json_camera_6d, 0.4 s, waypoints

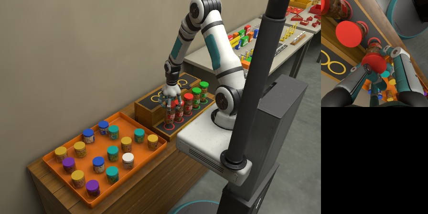R 55 -8 1557, -3 80 60, -73 40 -56, 48, tips 0 28 100, 34 -12 149, 21 27 147, -20 27 147, -34 -11 149. Base. Camera 1141, 4 -79 -61
{"arm": {"position": [0.055, -0.008, 1.557], "rotation": [0.688, 0.454, -0.566, -0.725, 0.398, -0.561], "gripper": 0.048, "thumb": [0.000, 0.028, 0.100], "index": [0.034, -0.012, 0.149], "middle": [0.021, 0.027, 0.147], "ring": [-0.020, 0.027, 0.147], "little": [-0.034, -0.011, 0.149]}, "base": [0.000, 0.000, 0.000]}

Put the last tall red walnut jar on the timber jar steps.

{"arm": {"position": [0.054, 0.006, 1.568], "rotation": [0.743, 0.428, -0.515, -0.669, 0.433, -0.604], "gripper": 0.034, "thumb": [0.000, 0.028, 0.100], "index": [0.016, -0.008, 0.142], "middle": [0.018, 0.024, 0.146], "ring": [-0.017, 0.024, 0.145], "little": [-0.015, -0.008, 0.142]}, "base": [0.000, 0.000, 0.000]}
